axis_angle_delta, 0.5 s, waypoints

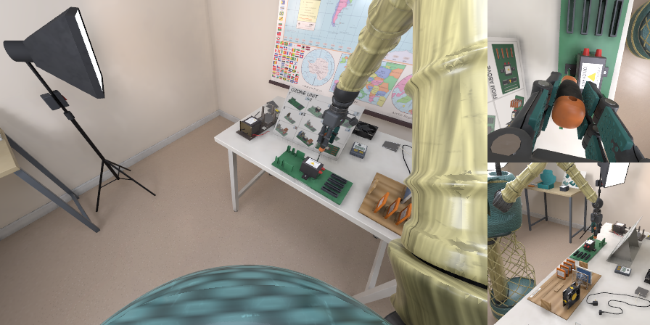R 771 -417 204, 1 0 -100, -54 84 0, 31. Camera 131 -6 730, 70 -4 -72, -5 -100 0

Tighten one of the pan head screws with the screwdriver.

position: -0.1 0.1 0.1; rotation: 0.00 0.00 1.00 59.6; gripper: 2.2
